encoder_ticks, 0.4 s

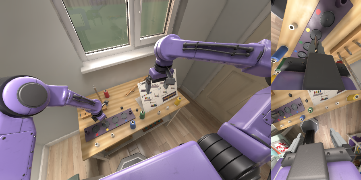R joints 157 56 44 122 -22 -105 84, 390 -231 429, 0 0 -100, 0 -100 0, 94. L joints 123 -9 13 101 -10 -26 159, 463 124 111, 0 0 -100, 84 54 0, 11. Torso joints 829. Base. Camera 124 -25 782, 62 -20 -76, -31 -95 0
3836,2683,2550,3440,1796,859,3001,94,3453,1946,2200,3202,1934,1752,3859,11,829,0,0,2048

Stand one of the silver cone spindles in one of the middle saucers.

3836,2683,2550,3439,1796,859,3001,94,3429,1940,2193,3187,1932,1764,3855,0,829,0,0,2048
